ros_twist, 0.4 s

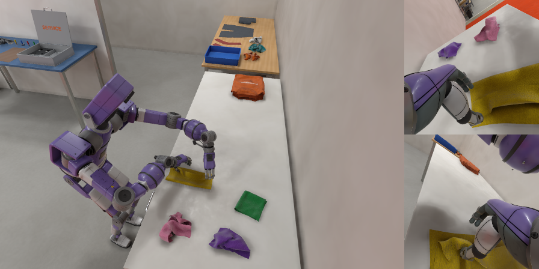R 465 173 829, 8 19 -98, 39 90 21, 60, tips 15 9 124, 21 84 125, 4 85 125, -13 85 121. L 633 154 865, -3 8 -100, -43 90 9, 60, tips 15 -10 124, 21 -85 125, 4 -84 125, -13 -85 121. Base. Camera 897 -719 1956, -24 71 -66, 94 34 2

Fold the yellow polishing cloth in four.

right_twist: {linear: {x: -0.001, y: 0.000, z: 0.000}, angular: {x: 0.00, y: 0.01, z: 0.01}}
right_gripper: {position: 0.060}
right_thumb: {thumb_x: 0.000, thumb_y: 0.000, thumb_z: 0.000}
right_index: {index_x: 0.000, index_y: 0.000, index_z: 0.000}
right_middle: {middle_x: 0.000, middle_y: 0.000, middle_z: 0.000}
right_ring: {ring_x: 0.000, ring_y: 0.000, ring_z: 0.000}
left_twist: {linear: {x: -0.019, y: -0.008, z: -0.012}, angular: {x: 0.15, y: 0.07, z: -0.05}}
left_gripper: {position: 0.060}
left_thumb: {thumb_x: 0.000, thumb_y: 0.000, thumb_z: 0.000}
left_index: {index_x: 0.000, index_y: 0.000, index_z: 0.000}
left_middle: {middle_x: 0.000, middle_y: 0.000, middle_z: 0.000}
left_ring: {ring_x: 0.000, ring_y: 0.000, ring_z: 0.000}
cmd_vel: {linear: {x: 0.000, y: 0.000}, angular: {z: 0.000}}
